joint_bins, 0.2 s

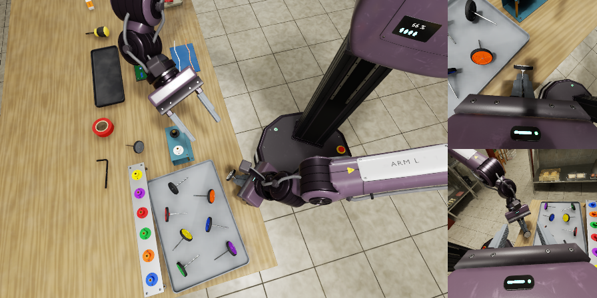R joints 96 109 -103 108 -50 47 50, 399 -376 226, 38 76 -52, 84 -52 -15, 61. L joints 80 -16 -120 56 -28 21 71, 433 -270 17, -13 -56 -82, -97 23 0, 2. Torso joints 744. Camera 618 -242 703, -36 -14 -92, -34 94 -1

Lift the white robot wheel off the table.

128 128 128 128 128 128 128 141 137 135 137 142 124 126 131 0 128
